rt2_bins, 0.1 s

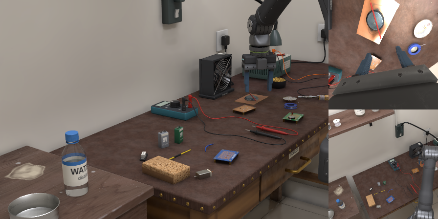R 495 -364 824, 0 0 -100, -74 -68 0, 70. Camera -313 1207 1313, 59 -75 -31, -79 -61 -3

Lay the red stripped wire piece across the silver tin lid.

0 128 127 128 128 128 128 92
